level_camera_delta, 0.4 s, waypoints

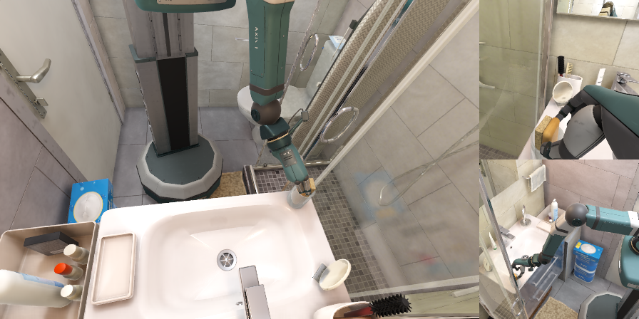R 266 513 302, 58 81 -6, 7 -13 -99, 26, tips 15 16 124, 15 70 126, 6 44 71. Camera 1459, 12 81 58, 99 -15 0

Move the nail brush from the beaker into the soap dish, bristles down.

R495413498500502499485t500505500i500496499m500500500
